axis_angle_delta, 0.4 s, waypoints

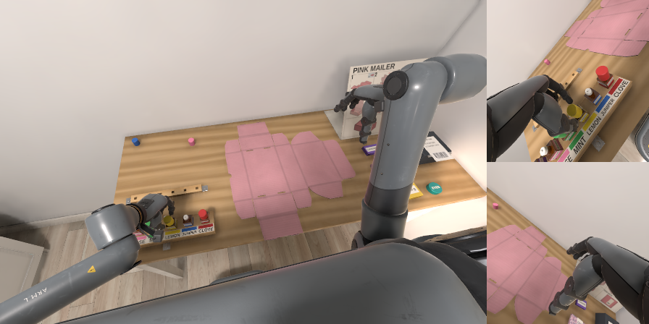R 436 -380 322, 0 0 -100, 100 0 0, 96, tips 17 -13 122, 29 106 123, 6 107 125, -18 107 121. L 368 179 93, -10 4 -99, -93 35 11, 19, tips 17 -22 123, 26 -71 125, 6 -44 74, -13 -40 67. Base. Camera 118 -14 712, 54 -12 -83, -21 -98 0

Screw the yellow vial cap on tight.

right position: -0.1 -0.1 -0.1; rotation: 0.38 0.30 0.87 0.1
left position: -0.2 -0.3 -0.6; rotation: 0.01 -0.02 1.00 35.3; gripper: 1.3; thumb: 0.0 -0.3 0.0; index: -0.1 0.5 0.0; middle: 0.0 0.1 0.0; ring: 0.0 0.0 0.0
base: 0.0 0.0 0.1
